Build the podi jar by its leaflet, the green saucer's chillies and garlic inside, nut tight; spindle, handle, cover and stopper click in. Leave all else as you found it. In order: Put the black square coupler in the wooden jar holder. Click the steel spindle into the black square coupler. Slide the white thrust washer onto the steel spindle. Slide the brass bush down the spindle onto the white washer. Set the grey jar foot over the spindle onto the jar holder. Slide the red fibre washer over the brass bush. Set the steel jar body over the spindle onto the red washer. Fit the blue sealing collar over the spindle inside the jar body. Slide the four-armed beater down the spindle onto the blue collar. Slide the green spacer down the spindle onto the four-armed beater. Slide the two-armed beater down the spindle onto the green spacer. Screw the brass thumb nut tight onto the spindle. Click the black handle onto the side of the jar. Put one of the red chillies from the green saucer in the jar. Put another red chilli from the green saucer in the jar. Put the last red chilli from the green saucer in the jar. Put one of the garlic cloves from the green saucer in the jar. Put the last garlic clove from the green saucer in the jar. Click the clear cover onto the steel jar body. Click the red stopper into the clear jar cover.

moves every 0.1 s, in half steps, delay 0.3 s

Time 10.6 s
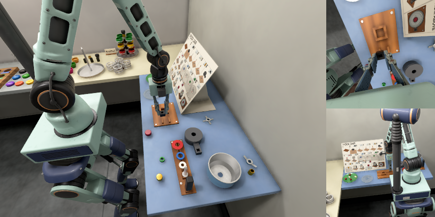C545 R493637388499600499599501516025e457491364

R502520517
R501512504
hold
hold
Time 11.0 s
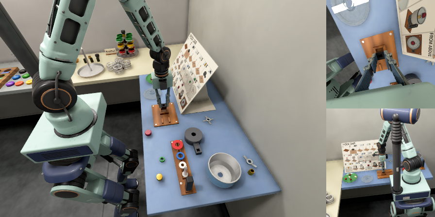C545 R494642404500600500599500513025e461497374

R497506495
R494514492
R496520493
R499522498
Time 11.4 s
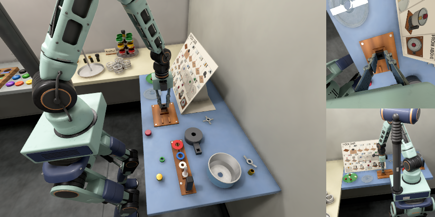C545 R494643404500600500599500513025e461497374

R500518500
R500514500500498500511
R500508500
hold
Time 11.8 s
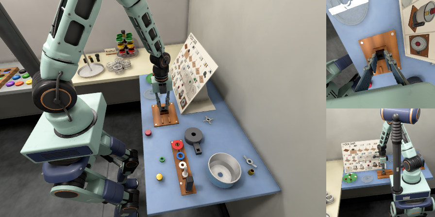C545 R493648403500600500599500513025e464500376

hold
hold
hold
R500492500
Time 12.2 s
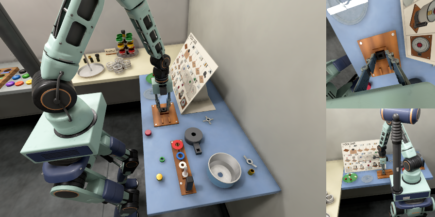C545 R494649403500600500599500514036e464500376

R500478500
R502460494e473474487
R504448485500500500495e467468477
R509452459e476468458
R517462426e483472446
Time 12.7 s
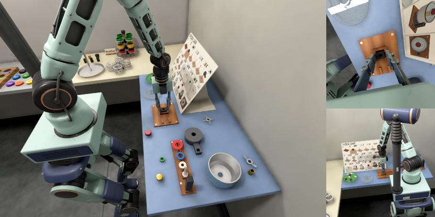C545 R494645403500600500599500514036e461497374

R523474407e491478442
R523480398e495482441
R524482395e494484443
R524482393e493488447
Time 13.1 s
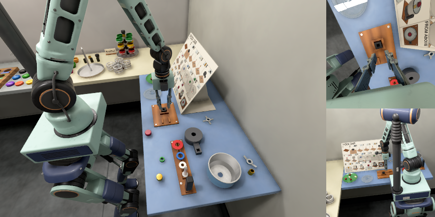C545 R496636393500600500599500514031e457492367

R524484395498500499500e494490451
R524484395
R524484395
R526482395
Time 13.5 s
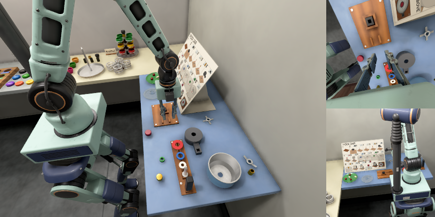C545 R502632368500600501599500514031e456488351

R526482395
R526484395
R524484395
R523486398
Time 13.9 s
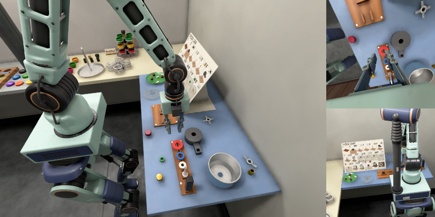C545 R507628345500600501599500514031e455487340

R522494409
R518506424
R511514449
R506518479
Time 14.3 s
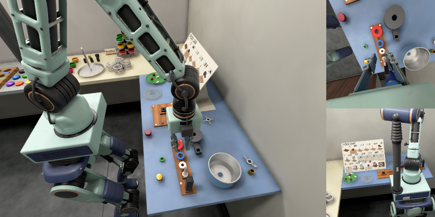C545 R511625324500600501599500514031e455488333

R502512494
hold
hold
hold
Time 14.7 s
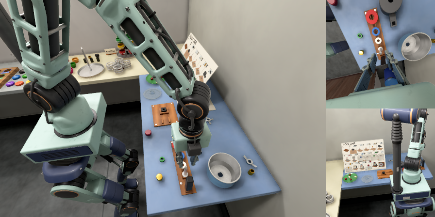C545 R514628313500600501599500514031e459491328

hold
hold
R498508499
R498520499
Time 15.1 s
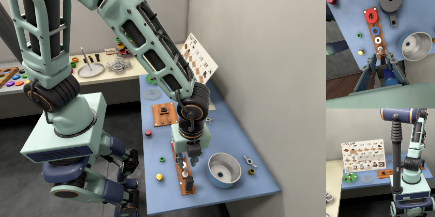C545 R514628313500600500599500514031e459491328

R498536499
R498548499
R500556500
R502560501
R502550501
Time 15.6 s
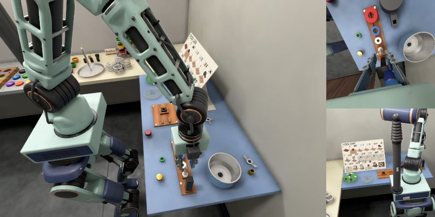C545 R514633312500600500599500514031e464494326

R500536500
R500524500
R500514500
R500506500
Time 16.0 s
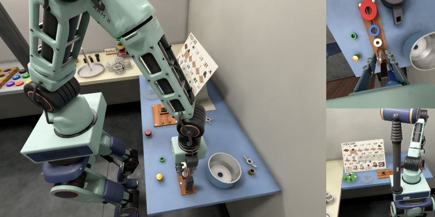C545 R514644312500600500599500514031e470499324

hold
R500500500500500500468
hold
hold
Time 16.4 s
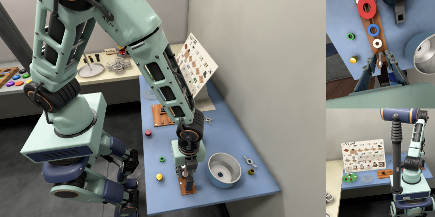C545 R514648312500600500599500514031e472501323

hold
hold
hold
hold
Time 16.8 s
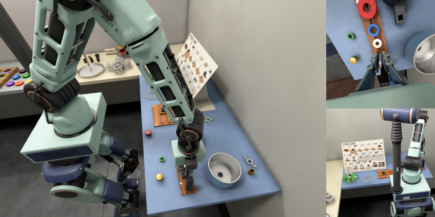C545 R514648312500600500599500514010e472501324

hold
hold
hold
R500490500
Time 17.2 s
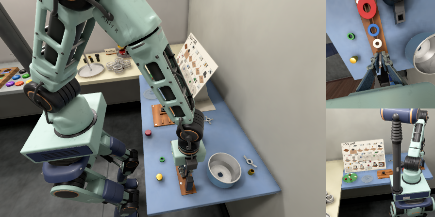C545 R514648312500600500599500514009e472501324

R499476502
R499458502
R498446508
R492454531
R487470559
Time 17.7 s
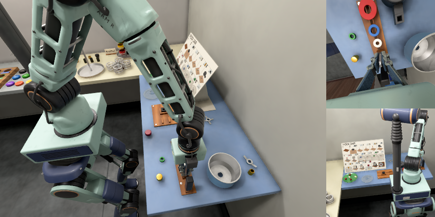C545 R514643313500600500599500514009e469498325

R482486584
R478498600e491486558
R476504607
R475506609
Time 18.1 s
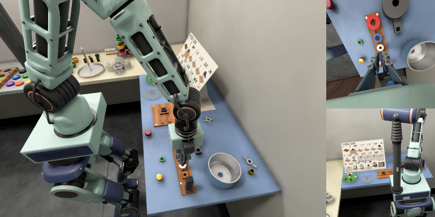C545 R512636322500600500599500514009e463493329

R476506607
R476506607502498501500
R476506607
R474506605
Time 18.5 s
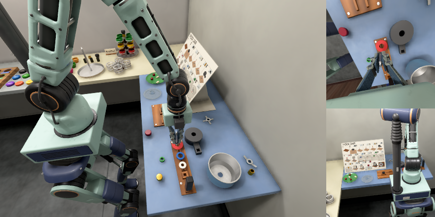C545 R506636345500600499599500514009e462491342

R476506605
R476506607
R476506607
R476504605
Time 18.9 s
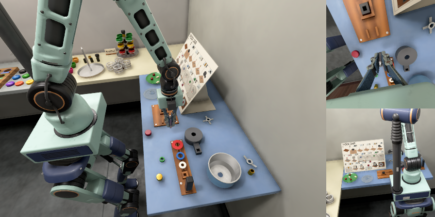C545 R501638369500600500599500515009e460491354

R479504594502498501500
R481504580
R487502557e489508534
R493500533e490504522
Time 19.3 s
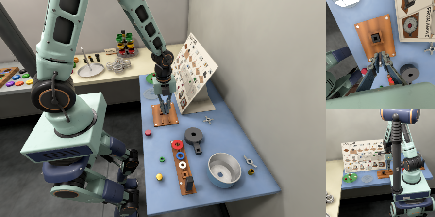C545 R496639392500600500599500515009e459493367

R496500514e498502508
hold
R500500500
hold
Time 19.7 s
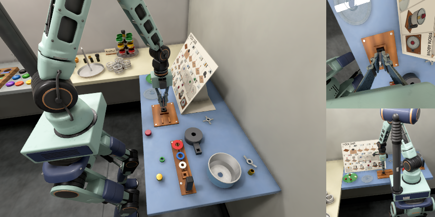C545 R493640403500600500599500516009e457495374

hold
R500508500
R500516500
R502518501
R500518500
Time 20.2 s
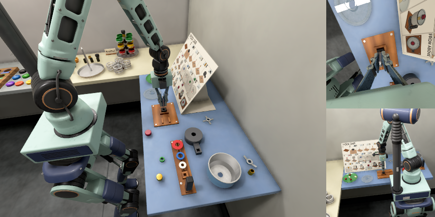C545 R493640403500600500599500516009e457495375

R500520500
R500520500
R500522500
R500520500
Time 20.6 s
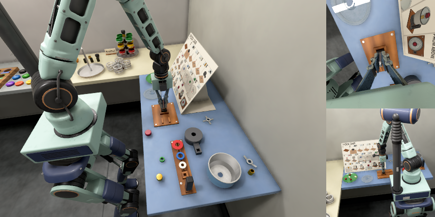C545 R493644403499600500599500516009e460497377

R500524500
R500530500
R500532500
hold
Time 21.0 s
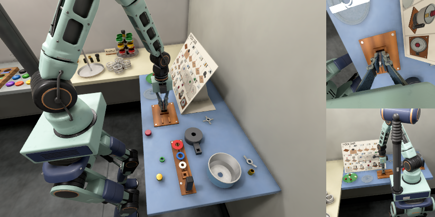C545 R493646403500600500599500516009e461499378

hold
R500520500
R500510500
R500498500
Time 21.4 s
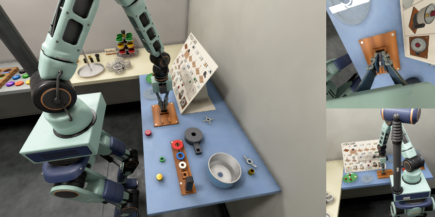C545 R493647403500600500599500516009e462499378

R500490500
R501488498
hold
hold
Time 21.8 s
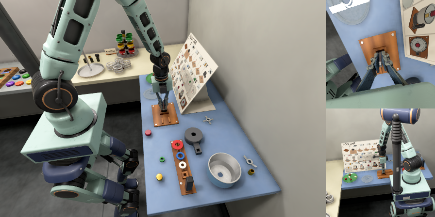C545 R494646403500600500599500516009e461498377

hold
R500506500
R500512500500500500513
hold
hold
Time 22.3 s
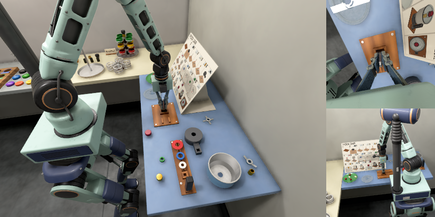C545 R494645403500600500599500516009e461498377

hold
hold
hold
R499490502
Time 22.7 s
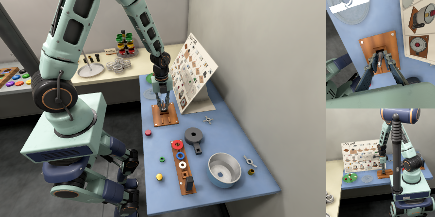C545 R494646403500600500599500516023e461498377

R500474500
R500450500
R500428500
R498416499
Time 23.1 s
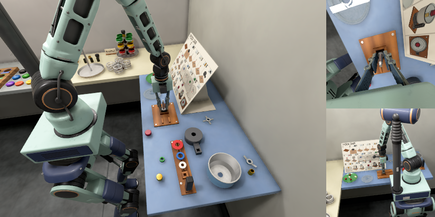C545 R494645403500600500599500516023e460497376

R499416498
R504434486
R508456471498500499528
R515484442
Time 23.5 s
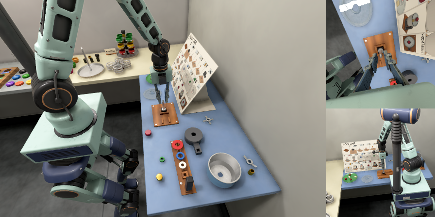C545 R493629403500600500599500516023e449488368

R522504417
R524520401
R525524397500502500500
R525526397
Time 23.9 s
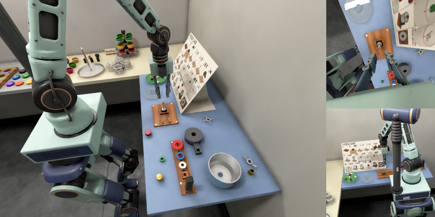C545 R496621393500600500599500516041e446485361

R526526395
R526526395
R526528393498502499500
R526528393e535516468
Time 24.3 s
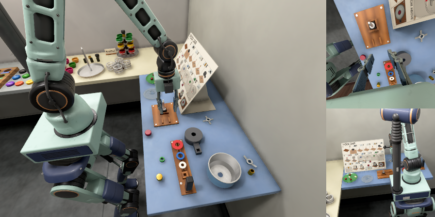C545 R501626371500600501599500515051e451486354

R527526397e534518465
R525526399e535520460
R525528399
R521532411498502499500
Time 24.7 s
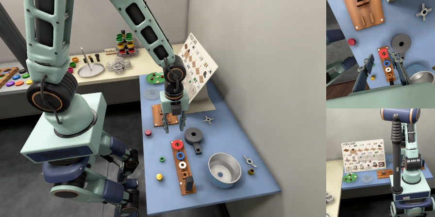C545 R507632347500600500599500514051e459490345

R516534430
R511532457
R505526481
R502514494
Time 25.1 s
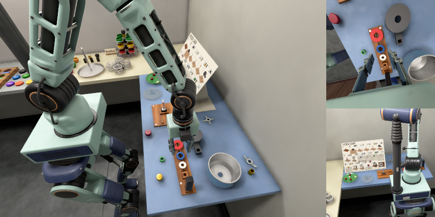C545 R511638329500600500599500514051e465493337

hold
hold
hold
hold
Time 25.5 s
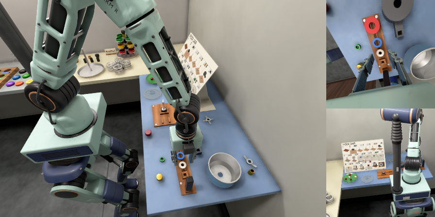C545 R513643323500600500599500514051e470497333

R498508499
R498518499
R498526499
R498530499
R498524499
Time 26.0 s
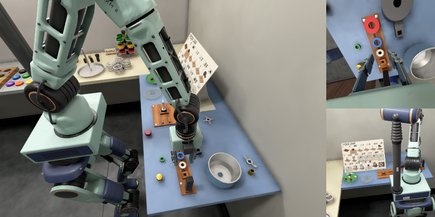C545 R513644323500600500599500514051e471498333

R500516500
hold
hold
R500500500500500500475
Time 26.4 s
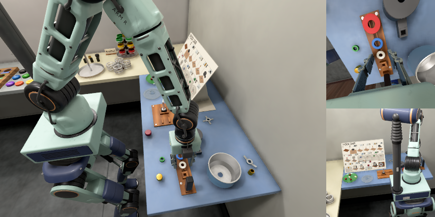C545 R512650322500600500599500514051e475501332

hold
hold
hold
hold
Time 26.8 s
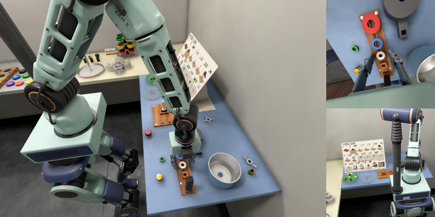C545 R512651322500600500599500514048e475502332

hold
hold
hold
R500490500
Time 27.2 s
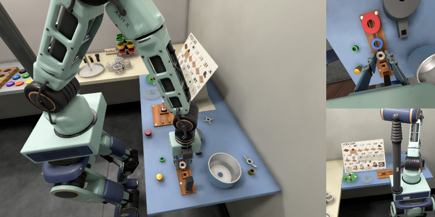C545 R512651322500600500599500514029e475502332

R498478506
R493466525
R489460549
R483460572
R479466589
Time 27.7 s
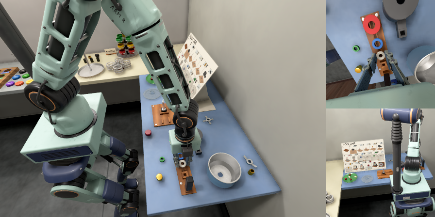C545 R512646325500600500599500514029e471498334

R478470598
R478472600502500501500
R476474597e466482549
R476474599e464484549
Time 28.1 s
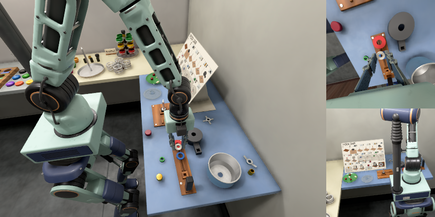C545 R508638343500600499599500514029e463492345

R478474600
R476474599
R476472597
R478472600
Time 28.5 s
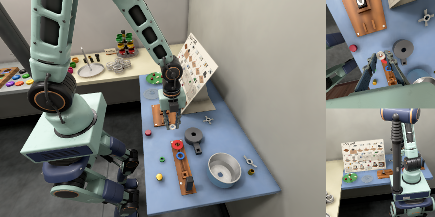C545 R503632365500600499599500513029e455488356

R478474600
R476478597
R480486586
R483498572
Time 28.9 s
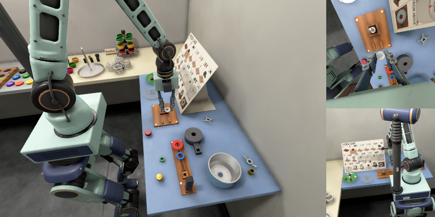C545 R498627384500600499599500513029e450487361

R490510545
R496516522
R498510506
hold
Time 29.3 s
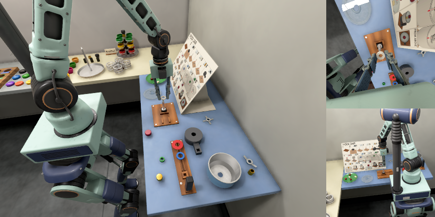C545 R494625402500600499599500513029e448488369

R500500500
hold
hold
hold
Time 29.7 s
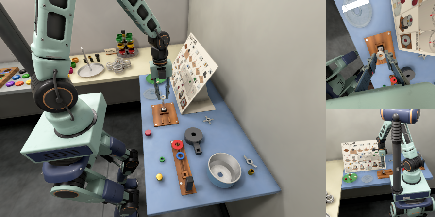C545 R494627403500600500599500513029e449489370

R498508499
R498518499
R500526500
R500528500
